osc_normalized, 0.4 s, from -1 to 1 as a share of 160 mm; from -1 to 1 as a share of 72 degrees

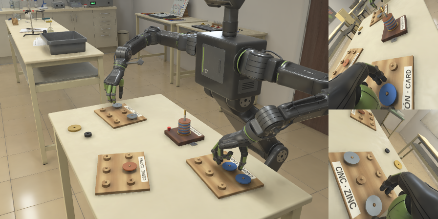R 446 -277 58, 3 1 -100, 77 64 3, 55, tips 15 11 124, 24 81 125, 6 82 125, -10 40 66, -22 39 60. L 297 398 35, 1 -2 -100, -49 87 -2, 55, tips 15 -12 125, 23 -81 125, 6 -82 125, -10 -40 66, -21 -39 59. Base. Camera 907 1089 605, -43 -81 -39, -89 46 0

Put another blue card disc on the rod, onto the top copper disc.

[0.000, 0.000, 0.000, 0.000, 0.000, 0.000, -0.16, 0.000, 0.000, 0.000, 0.000, 0.000, 0.000, 0.000, 0.000, 0.000, 0.000, 0.000, 0.000, 0.000, 0.000, 0.000, 0.002, -0.001, -0.038, 0.000, 0.000, 0.000, 0.15, 0.000, -0.025, 0.000, 0.001, 0.030, -0.001, 0.000, 0.030, 0.000, 0.000, 0.000, 0.000, 0.000, 0.000, 0.000, 0.000, 0.000, 0.000]
